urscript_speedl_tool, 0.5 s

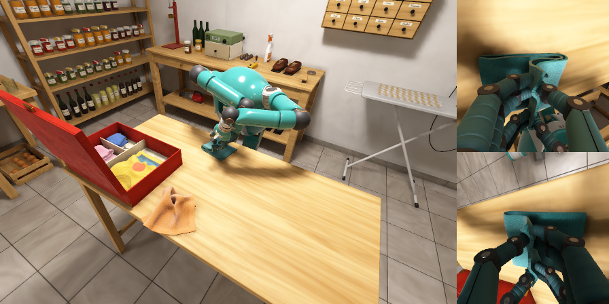R 21 658 922, -35 92 20, 68 39 -62, 0, tips 0 -11 145, 12 5 147, -12 7 146. L -27 659 866, -24 92 32, -72 -39 57, 0, tips 0 9 145, 12 -6 145, -12 -6 147. Base. Camera 714, 3 63 78, 100 -5 0

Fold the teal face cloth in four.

speedl(in_tool([0.000, 0.012, -0.002, 0.03, -0.01, 0.00]), a=5) # right
rq_move(255) # right
set_thumb([0.000, 0.000, 0.000]) # right
set_index([0.000, 0.000, 0.000]) # right
set_middle([0.000, 0.000, 0.000]) # right
speedl(in_tool([0.001, -0.013, -0.003, -0.02, 0.00, 0.01]), a=5) # left
rq_move(255) # left
set_thumb([0.000, 0.000, 0.000]) # left
set_index([0.000, 0.000, 0.000]) # left
set_middle([0.000, 0.000, 0.000]) # left
set_base([0.000, 0.000, 0.000])
